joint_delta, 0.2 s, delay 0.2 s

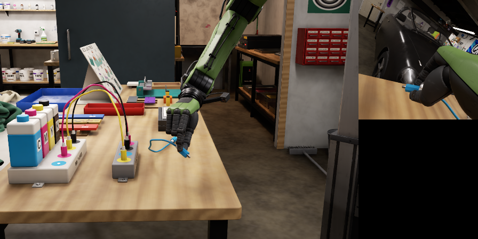R joints -46 48 91 27 39, 276 -356 96, 42 22 -88, 84 29 47, 4, tips 16 33 124, 16 59 125, 7 45 63, -10 43 56. Torso joints 930. Base. Camera 950 235 388, -72 -65 -24, -67 75 1

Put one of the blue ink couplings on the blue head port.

R480565437617296496t501510497i501491497m500500500r500500500 B500500500
